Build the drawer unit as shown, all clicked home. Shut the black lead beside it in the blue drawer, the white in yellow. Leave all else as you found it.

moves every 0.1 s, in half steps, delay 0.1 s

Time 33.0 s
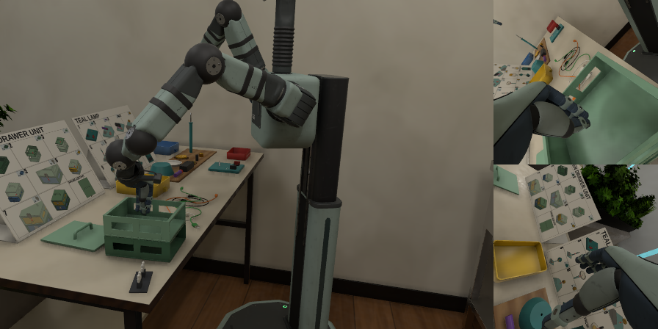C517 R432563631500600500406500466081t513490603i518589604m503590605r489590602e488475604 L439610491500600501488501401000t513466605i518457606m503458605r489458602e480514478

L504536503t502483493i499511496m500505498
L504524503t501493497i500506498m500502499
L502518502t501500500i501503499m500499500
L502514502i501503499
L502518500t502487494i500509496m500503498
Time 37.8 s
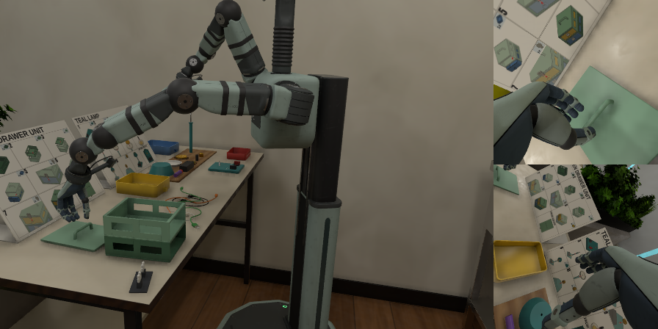C517 R432563631500600500406500466081t513490603i518589604m503590605r489590602e488474604 L391619503525597493590474464027t513480604i518442605m503441605r489441602e465534499

hold
hold
hold
L505508507
L506518511
L506530511
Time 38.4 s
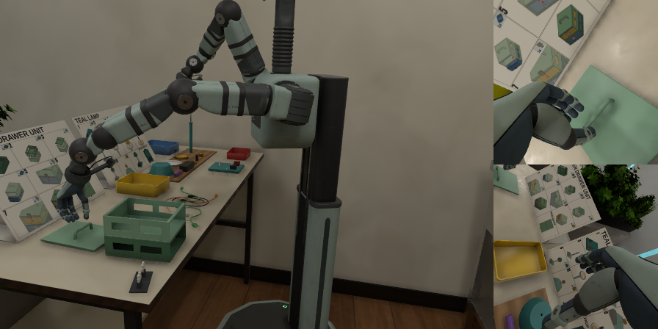C517 R432563631500600500406500466081t513490603i518589604m503590605r489590602e488474604 L391620502525597493590474464027t513480604i518442605m503441605r489441602e465534499

L505534507
L505532505
L504524503
L504514501
hold
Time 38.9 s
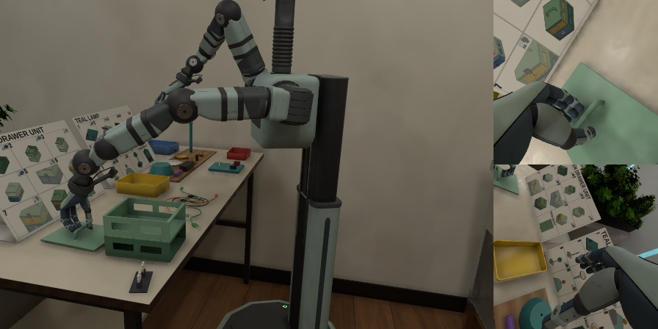C517 R432563631500600500406500466081t513490603i518589604m503590605r489590602e488475604 L391629504525597493590474464027t513480604i518442605m503441605r489441602e465542500

hold
hold
Lt500497500i500504500m500504500r500503500
Lt500495500i500505500m500505500r500504500
Li500506500m500505500r500504500
Lt500496500i500506500m500505500r500504500
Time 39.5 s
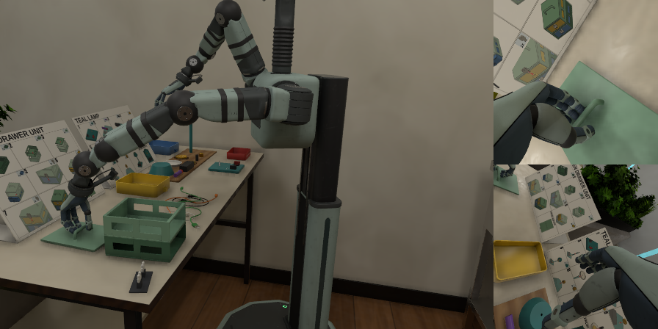C517 R432563631500600500406500466081t513490603i518589604m503590605r489590602e488474604 L391629504525597493590474464020t513477604i518445605m503445605r489444602e465542500

Lt500496500i500506500m500505500r500504500
Lt500496500i500506500m500505500r500504500
Lt499496500i500506500m500506500r500504500
Lt499496500i500507500m500506500r500505500
Lt500496500i500503500m500506500r500505500
